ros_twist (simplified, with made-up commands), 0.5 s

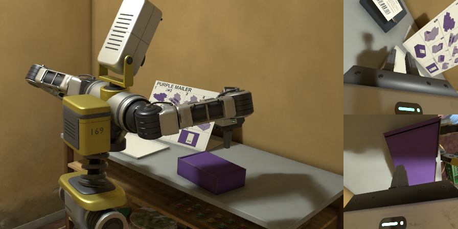R 501 -82 155, 1 1 -100, -100 -6 -1, 0. L 336 603 99, 86 17 -48, 45 -68 58, 25. Base. Camera -667 -1367 768, 55 79 -28, 83 -56 5

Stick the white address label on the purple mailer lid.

right_twist: {linear: {x: 0.000, y: 0.000, z: 0.000}, angular: {x: 0.00, y: 0.00, z: 0.00}}
right_gripper: {position: 0.000}
left_twist: {linear: {x: 0.000, y: 0.213, z: 0.008}, angular: {x: -0.33, y: -0.56, z: 0.21}}
left_gripper: {position: 0.025}
cmd_vel: {linear: {x: 0.000, y: 0.000}, angular: {z: 0.000}}
